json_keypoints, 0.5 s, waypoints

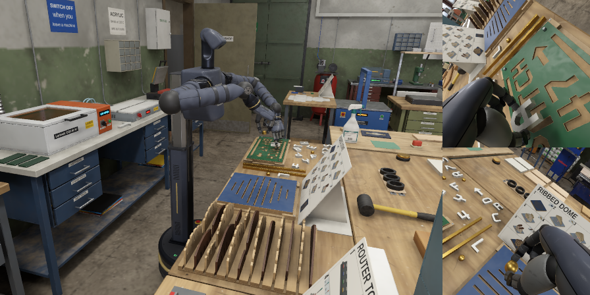R 425 -291 273, -6 19 -98, 96 29 0, 8, tips 16 31 124, 16 62 125, 6 45 62, -10 43 56, -22 41 51. L 434 199 68, 20 -1 -98, -10 100 -3, 21, tips 15 -22 124, 15 -70 126, 6 -45 63, -10 -43 56, -22 -42 51. Base. Camera 620 -1650 653, -27 91 -32, 96 29 2
{"right": {"points": [432.5, -314.0, 391.0, 412.0, -295.1, 273.4, 438.6, -287.0, 273.4], "thumb": [15.5, 30.7, 124.0], "index": [16.2, 61.6, 124.8], "middle": [6.5, 45.5, 62.3], "ring": [-10.0, 43.0, 56.0], "little": [-21.7, 41.5, 50.8]}, "left": {"points": [410.0, 199.9, 185.3, 431.9, 219.5, 67.2, 435.8, 179.0, 68.2], "thumb": [15.3, -21.6, 124.4], "index": [15.2, -69.8, 125.7], "middle": [6.4, -44.7, 63.1], "ring": [-9.9, -43.2, 56.2], "little": [-21.8, -41.5, 50.7]}, "base": [0.0, 0.0, 0.000]}

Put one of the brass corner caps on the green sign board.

{"right": {"points": [432.0, -313.9, 391.4, 415.2, -293.9, 273.8, 434.3, -288.0, 273.8], "thumb": [16.1, 41.5, 121.1], "index": [17.5, 52.2, 121.8], "middle": [6.4, 45.1, 62.8], "ring": [-10.1, 43.3, 55.8], "little": [-21.1, 40.6, 51.5]}, "left": {"points": [409.7, 200.1, 171.6, 433.4, 210.2, 53.7, 433.9, 184.7, 54.3], "thumb": [15.3, -31.4, 122.7], "index": [16.2, -59.3, 123.6], "ring": [-10.0, -43.4, 56.1], "little": [-21.5, -41.6, 50.6]}}
